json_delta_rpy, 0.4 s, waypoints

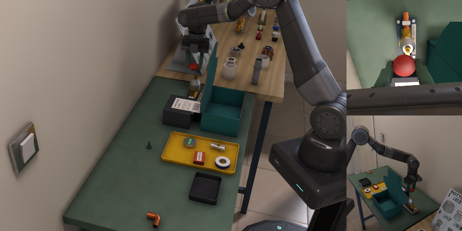R 285 -562 171, 1 0 -100, -82 57 0, 42. Base. Camera 902 676 887, -32 -75 -58, -93 37 4

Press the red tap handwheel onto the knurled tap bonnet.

{"arm": {"position": {"x": -14.6, "y": -5.2, "z": -27.6}, "rotation": {"roll": -0.1, "pitch": 0.2, "yaw": 0.0}, "grip": 0.29}, "base": {"forward": 0.1, "left": 0.1, "turn_left": 0.0}}
